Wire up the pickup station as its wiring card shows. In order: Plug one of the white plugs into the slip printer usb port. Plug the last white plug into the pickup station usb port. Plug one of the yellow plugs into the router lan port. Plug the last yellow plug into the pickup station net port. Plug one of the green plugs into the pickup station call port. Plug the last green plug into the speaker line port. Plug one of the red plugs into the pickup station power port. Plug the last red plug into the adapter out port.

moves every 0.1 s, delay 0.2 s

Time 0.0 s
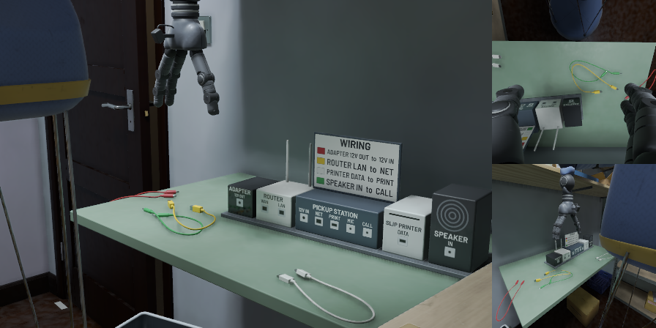C513 R469544597500600500434500575152t500408677i515590678m485590678e554418546

R498499500
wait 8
R499500500t500501500i500499500m500499500
R502506497t500509500i500491500m500491500
R504512493t500512500i500488500m500488500
R506514491t500511500i500489500m500489500
R506513492t500508499i500490499m500490499
R502508495t500507499i500489499m500489499
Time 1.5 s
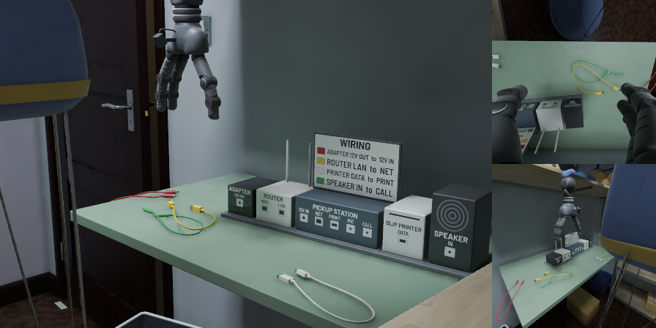C513 R470547596500600500434500575143t500416677i515582679m485582679e555421545

R499502499t500506500i500489500m500489500
Rt500506500i500488500m500488500
Rt500507500i500488500m500488500
Rt500508500i500488500m500488500
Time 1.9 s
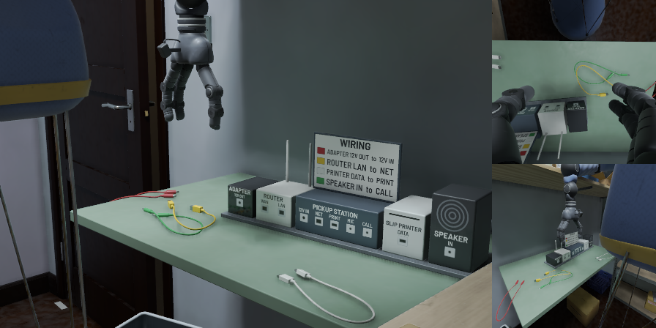C513 R472551593499600500434500575118t500427677i515567678m485567678e557424543

Rt500508500i500488500m500488500
R498499499t500509500i500488499m500488499
R497498500t500509500i500488494m500488494
Rt500510500i500488488m500488488
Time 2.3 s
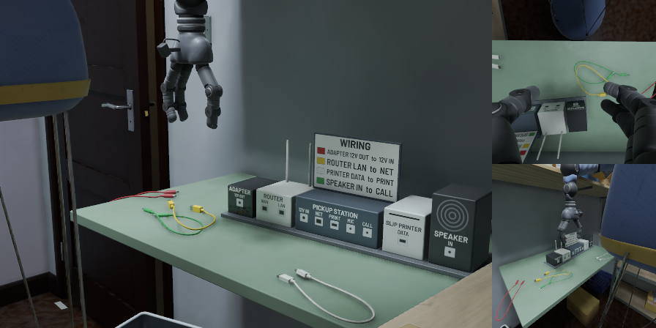C513 R472551593500600500434500575094t500436677i515552678m485552678e557424543

Rt500510500i500487484m500487484
Rt500510499i500489488m500489488
Rt500512491i500490493m500490493
Rt500512486i500491498m500491498 B498502499
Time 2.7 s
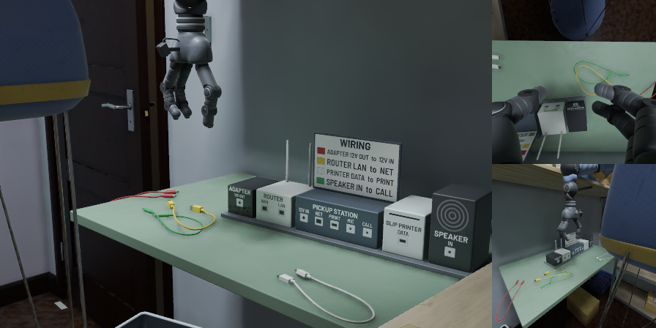C513 R472551594500600500434500575065t500448677i515535664m485535664e557424543

Rt500512484i500494499m500494499 B490507497
Rt500511490i500495500m500495500 B478514495
Rt500508495i500498500m500498500 B468522492
Rt500507499 B460528489
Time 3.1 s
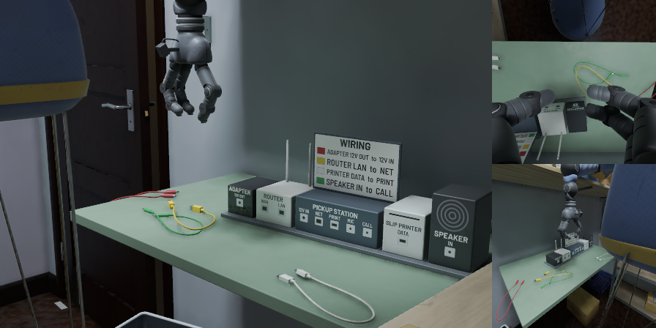C513 R470551593499600500434500575039t500464661i515526660m485526660e551424541

Rt500505500 B454532488
Rt500502500 B452533487
Rt500503500 B453532487
R503501500 B457530489
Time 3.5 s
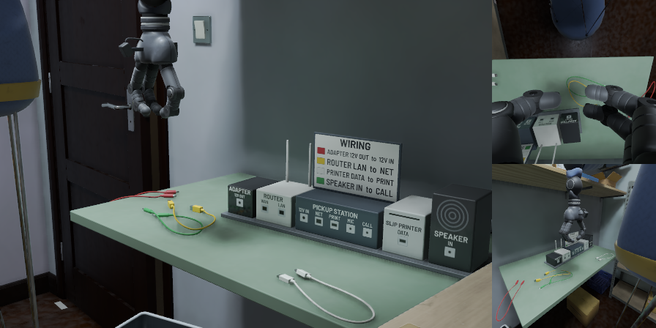C513 R448550587500600500437500577030t500472659i515524660m485524660e528424533

B465525491
B473518493
B485510496
hold
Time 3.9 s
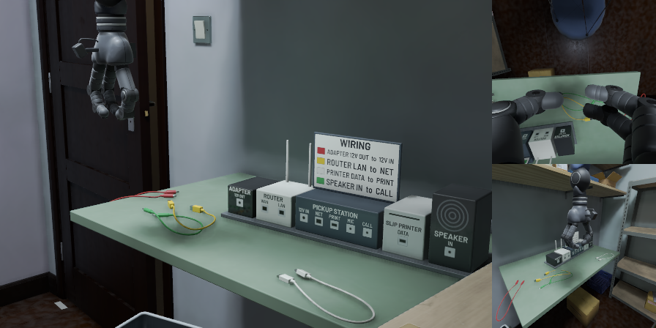C513 R429551582500600500439500580028t500474659i515524660m485524660e510424525

hold
hold
hold
hold
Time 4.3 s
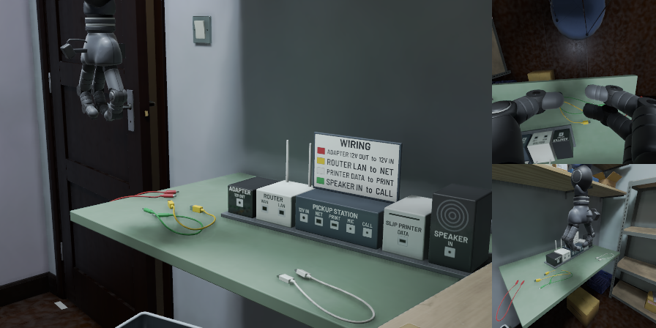C513 R428551582499600500440500580027t500474659i515524660m485524660e508424524

hold
hold
hold
hold
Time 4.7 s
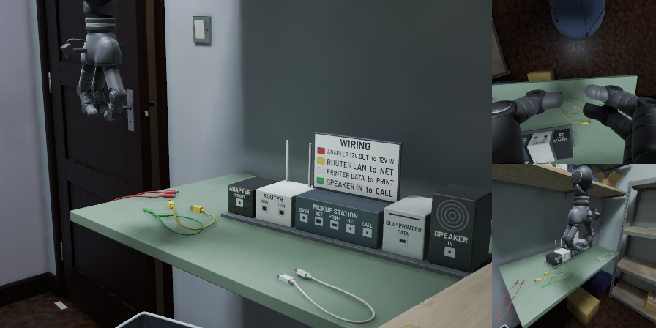C513 R427551582500600500440500580027t500474659i515524660m485524660e508424525

R501505499
R504512497
R509523495
R515534493
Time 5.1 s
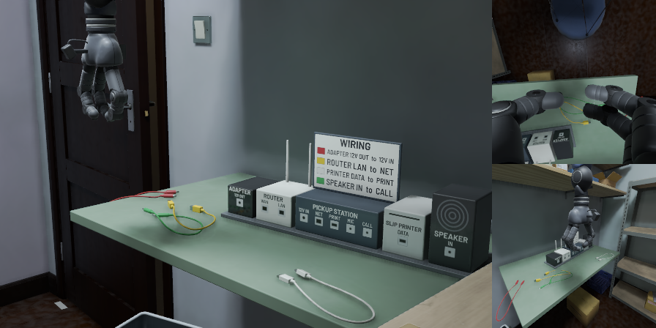C513 R428553581499600500440500580027t500474659i515524660m485524660e509427524

R521544489500499500500e512533478
R526548486501497500500
R533544483501493499500
R538538480500488499500
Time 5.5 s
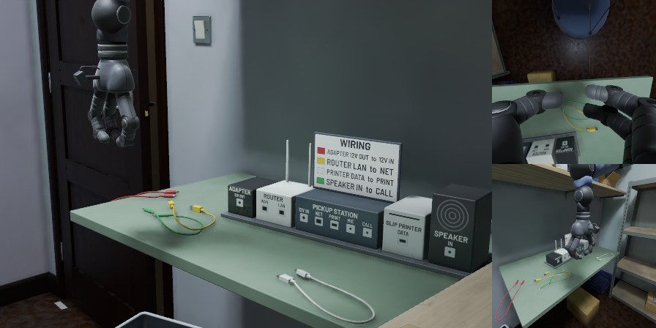C513 R435567578499600499439500579027t500474659i515524660m485524660e512437519

R543530477500483499500e511516450
R547522475501479499500e509506447
R550514475501476499500e507500445
R552508474501474499500e505496446
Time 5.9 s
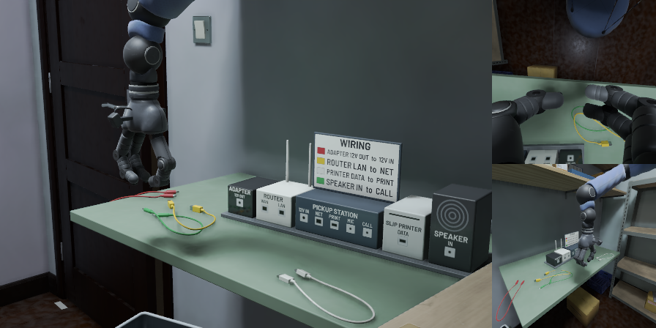C513 R455586568499600499423500564027t500474659i515524660m485524660e518449495

R552508473500473499500e502495448
R553507474500473499500e500495453
R553507473500472499500e498497456
R553505475500472499500e498502454
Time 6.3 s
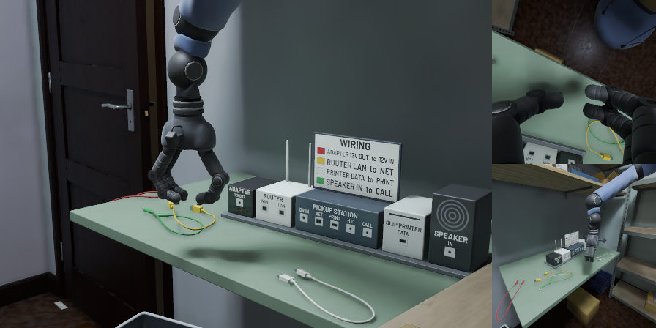C513 R479592556500600500404500529027t500474659i515524660m485524660e519446473

R551507474500472499500e496513454
R552506473500473499500e494519453
R552508472500473499500e494517460
R552505475501473499500
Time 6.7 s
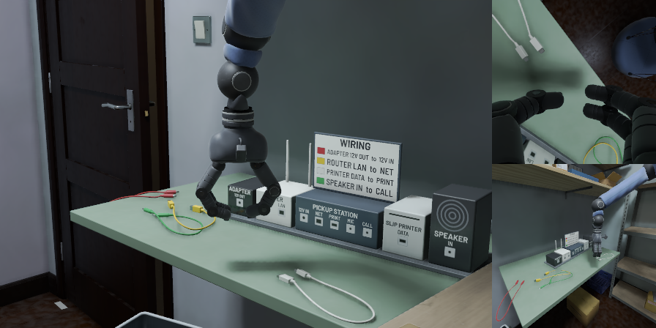C513 R503595544500600500401500486027t500474659i515524660m485524660e518450452

R546506477500475499500
R537505481500479499500
R526502487500485499500
R516500492500491499500e498512491
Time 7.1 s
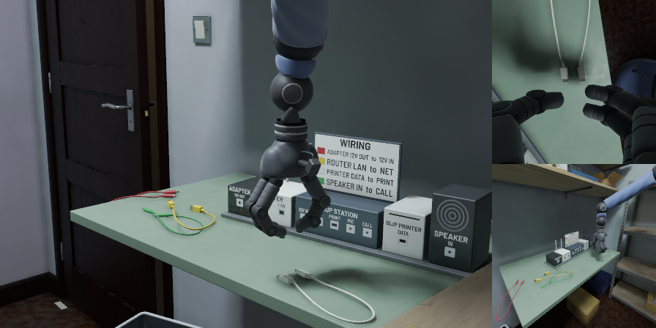C513 R525598532499600500414499449027t500474659i515524660m485524660e516451443

R506499497
R500499498
R499498501500500499500
hold
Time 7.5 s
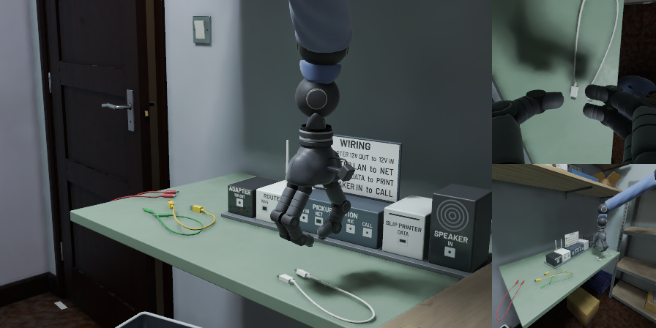C513 R531599529499600500420499440027t500474659i515524660m485524660e515453440

hold
R499498500
R499497500
hold
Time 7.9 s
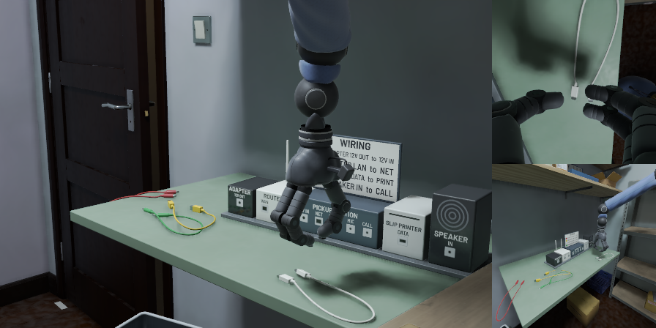C513 R531599529500600500420500440027t500474659i515524660m485524660e515453440

hold
hold
R499505499t500501499i500499499m500499499
R501514496501500500500t500505497i500495498m500495498
R502524493502500501500t500501499i500498499m500498499
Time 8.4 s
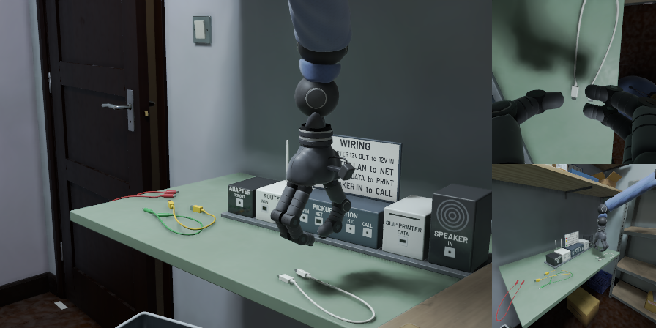C513 R532599529500600500420500440027t500474659i515524660m485524660e515454440

R503530492t500506498i500495499m500495499
R503529493501501501500t500500501i500500501m500500501
R500524496t500504499i500496499m500496499e500513504
R497516501501500500500t500498502i500502502m500502502e501510507
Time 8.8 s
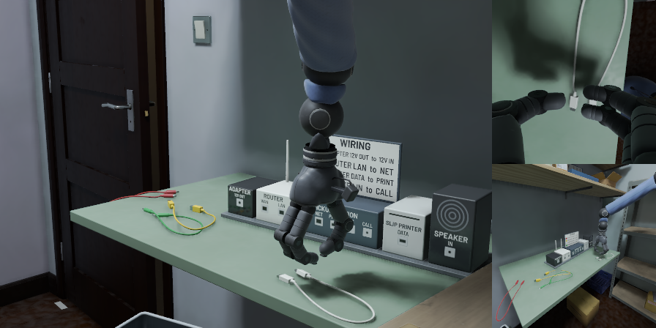C513 R533611526498600502420499440019t500478657i515520659m485520659e515461440

R494509506i500502501m500502501e501506506
R492504507
R492500508
R494499505t500499500
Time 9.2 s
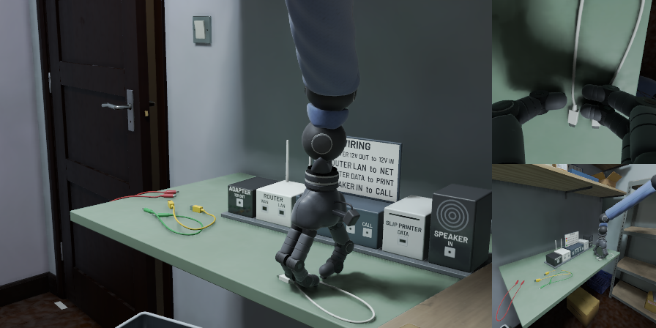C513 R532618527497600503420499440020t500478658i515521660m485521660e515463442

R497499502
hold
hold
Rm500501501
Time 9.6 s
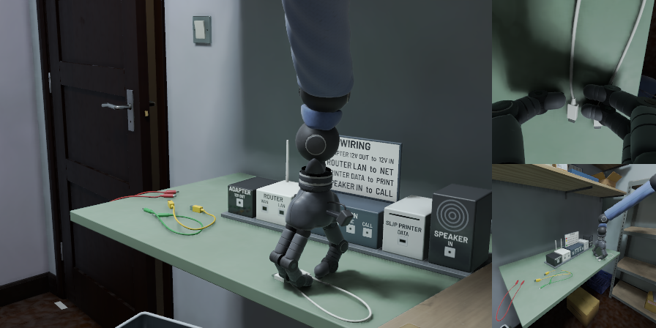C513 R530619529497600503420499440022t500477659i515522660m485522660e515463444

R498499501500500499500t500505500i500495500m500496500
R498499502
R497500502i500495500m500496500
Rt500503500i500495500m500496501
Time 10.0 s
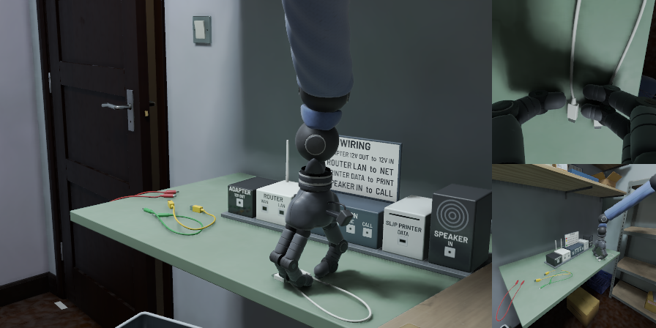C513 R530619529498600503420500440016t500480659i515519660m485519660e515463444

Rt500503500i500495500m500496501
Rt500503500i500495500m500496501
R499499501t500499500i500495500m500501500
Ri500495500m500501500
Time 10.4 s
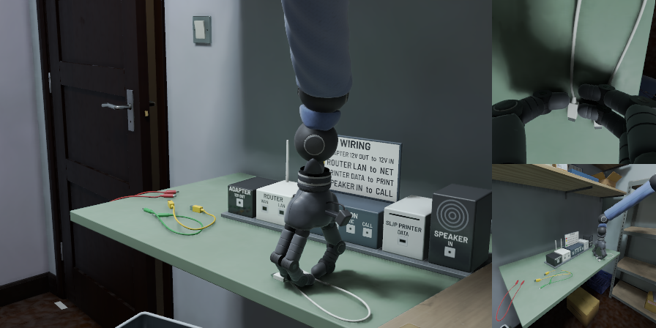C513 R530619529498600503420500440009t500483659i515513660m485515660e515463444

R499496500i500495500
R499490500t500502499i500500499m500498499
R501480500500504500500t500505498i500499499m500496499
R505471500500511500500t500508497i500497498m500494498
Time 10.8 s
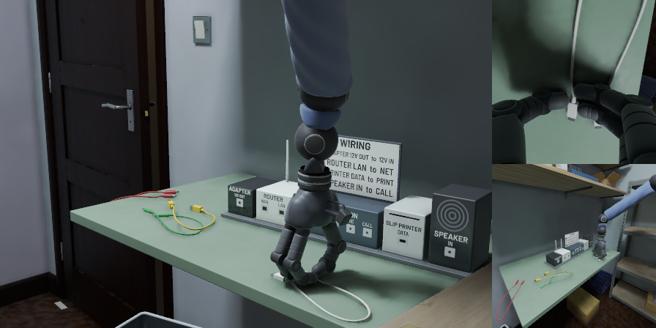C513 R530617530498600503420500440008t500482659i515508660m485516660e515463444

R515470501500520500500t500504501i500497501m500496501
R529477504500530500500t500503502i500498501m500496501e500495500
R537484505500536500500t500502502m500496501e502500507
R540490507500539500500t500504500m500496500e502506509
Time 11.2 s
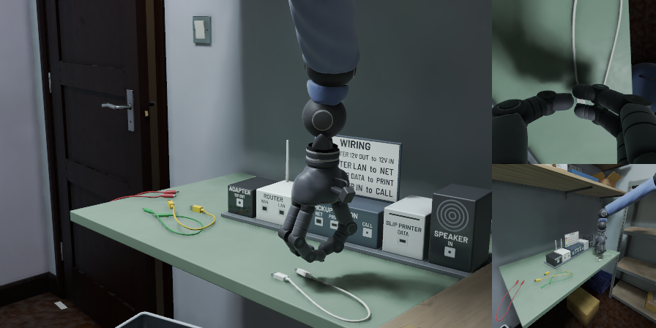C513 R536607530499600504408500461000t500488657i515507659m485511659e515459440

R541493507500539500500t500502499i500498499m500498499e502509511
R541493509501539500500t500504497i500496498m500497498e503508516
R537499512500535499500t500506496i500494497m500495497
R530508516500528499500
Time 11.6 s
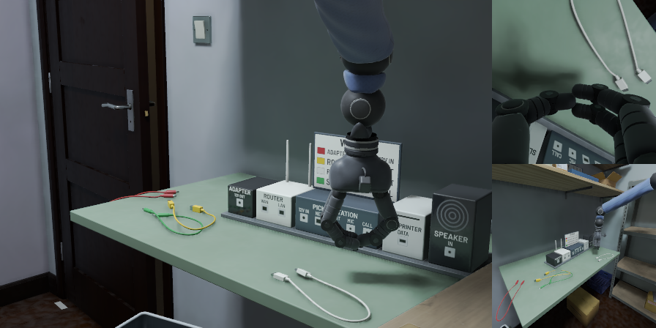C513 R557603533501600504404499527000t500491658i515506660m485507659e516461445

R521512518500519499500t500501499i500499499m500499500
R513511513500510499500t500499501i500501500m500501501
R506506508500505499500
hold
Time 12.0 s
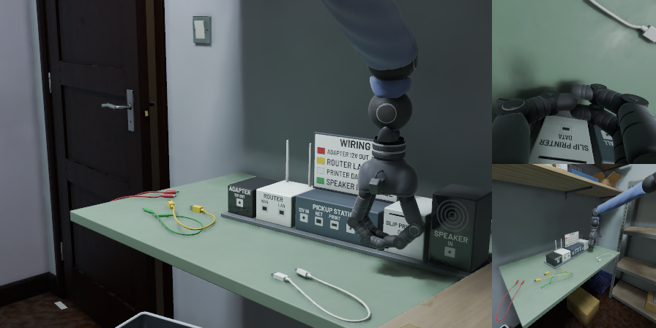C513 R568608540502600503417500555000t500492657i515505659m485506659e517467456

hold
R498498500
hold
hold
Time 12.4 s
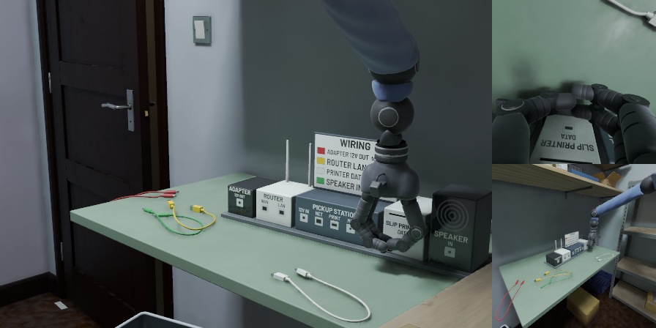C513 R568608540502600503418500557000t500492658i515506659m485506659e517468457

R499492500m500501500
R497485499500499499500t500496501i500504501m500505501
R490477493500495500500t500489501i500512501m500512501
R481475487500490500500t500484503i500517501m500516501
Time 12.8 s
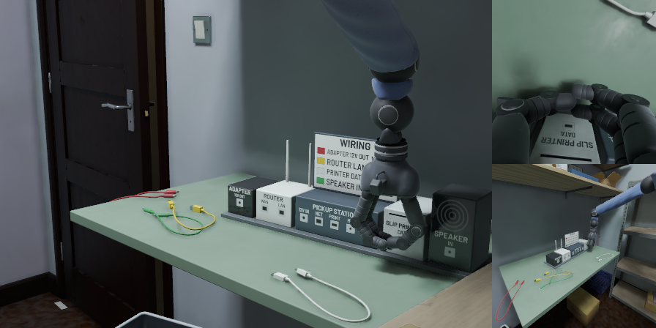C513 R568606541503600503417501556000t500491658i515506660m485508659e517466455

R472483484499479500500t500486501i500515500m500513500e497485479
R463496484498469501500t500492500e498489486
R463503491498464501500t500497499e499493493
R466505497498461501500
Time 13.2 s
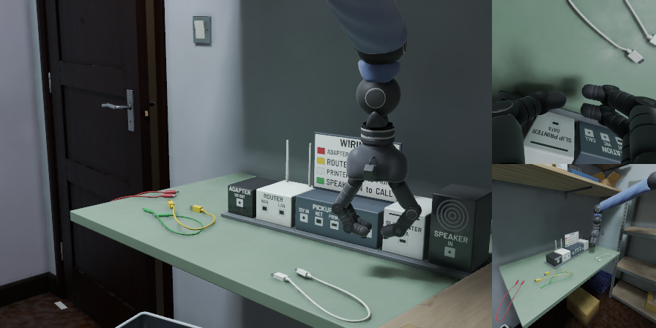C513 R557599534502600503404501528025t500475660i515523660m485523660e516460445

R467506500498461500500
R466507500499462500500
R465509497499465500500
R466511495499470500500e500500501
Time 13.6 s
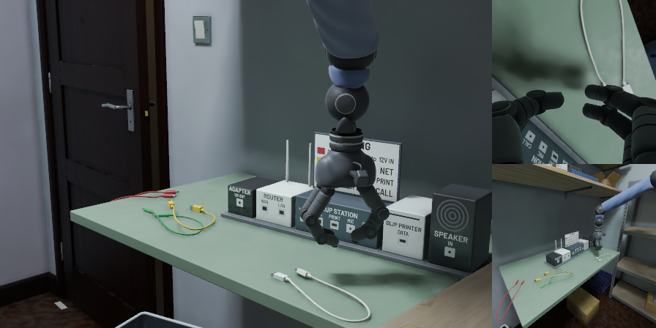C513 R544602533501600501403501476027t500474659i515524660m485524660e516458445

R473510496499479500500e501499504
R483506497499488500500e500502501
R491503498e500505500
R498499500500499500500
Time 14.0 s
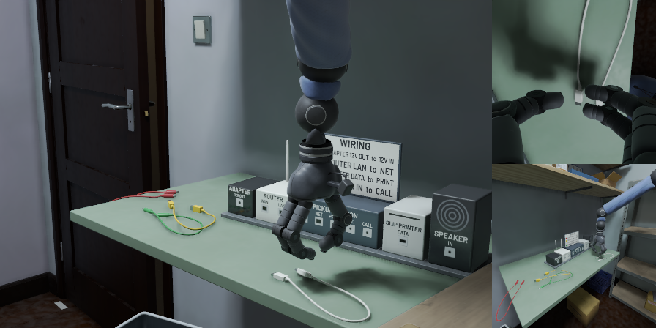C513 R531608531500600500421500439027t500474659i515524660m485524660e516457445

hold
hold
R499502499498500504500t500502500
R499507499495500508500i500498500m500498500
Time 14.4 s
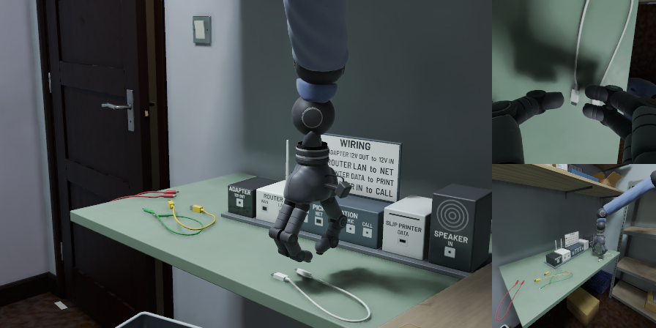C513 R531608531500600500421500438027t500474659i515524660m485524660e516457445

R500514499494500509500
R500518500494500509500
R499516499496500506500
R499510500
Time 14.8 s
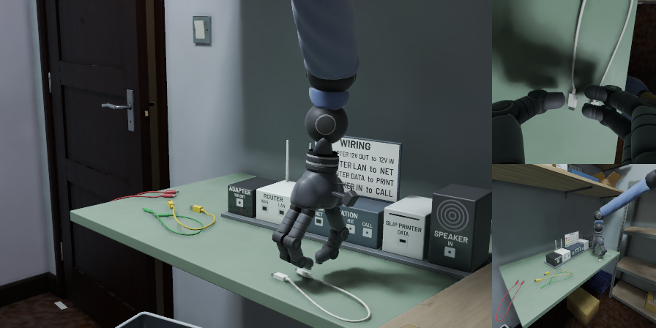C513 R531613530489599493422487439024t500476659i515523660m485522660e517460452

R498504499
hold
hold
hold
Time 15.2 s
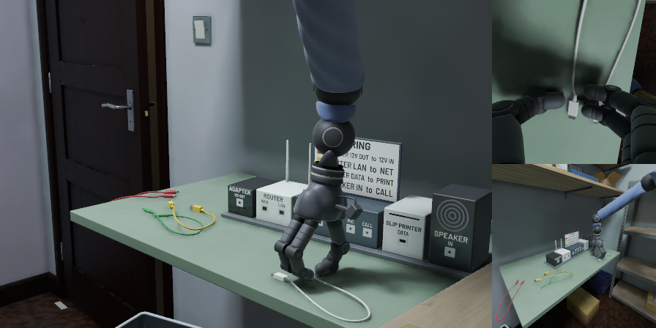C513 R531617530485598491423483439023t500476659i515522660m485522660e518463457

hold
hold
R499498500t500504500i500495500m500495500
hold
